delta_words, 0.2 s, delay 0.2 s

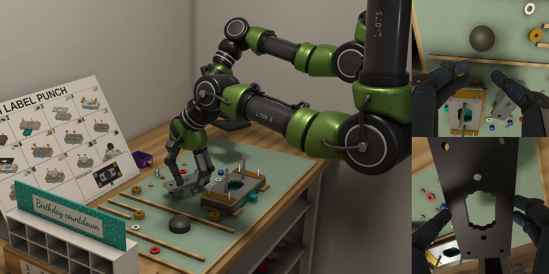R 44 482 1384, 0 100 0, 77 0 63, 79, tips 0 -47 145, 12 49 146, -12 49 146. L -29 519 1023, 0 100 0, -85 0 53, 27, tips 0 23 146, 12 -21 146, -12 -22 146. Base. Camera 630, 1 37 93, 100 -2 0

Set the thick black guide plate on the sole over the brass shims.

R right 4 up 4 near 23 ccw 27 close 15t500537492i500466495m500467495 L right 0 open 1t500500500i500500500m500500500 B500500500
